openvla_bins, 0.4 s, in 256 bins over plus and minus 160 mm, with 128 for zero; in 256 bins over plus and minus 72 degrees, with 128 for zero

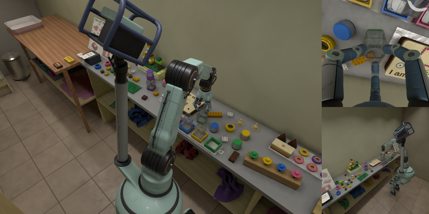R 250 12 1292, 4 74 67, -50 -56 66, 37, tips 0 -27 146, 21 13 146, -24 13 146. Base. Camera 1001, -5 -74 -67

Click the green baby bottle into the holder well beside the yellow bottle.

128 97 78 128 133 132 39 128 128 128 129 128 128 128 129 128 128 128 128
